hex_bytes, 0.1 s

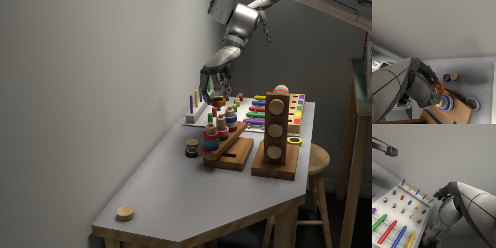R 207 313 1341, 0 100 0, -95 0 32, 104, tips 9 -10 133, 25 112 135, 7 113 135, -11 113 131. L 71 412 1054, 9 99 -15, 86 0 51, 35, tips 14 -25 134, 26 -76 135, 7 -76 135, -11 -46 60. Base. Camera 558, -2 42 91, 100 5 0

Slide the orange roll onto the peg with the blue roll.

7FE7FC7FE8008008000008008008008008008008008008008008008007C0854817810811861CF9800800800800800800800800800800800800800800800
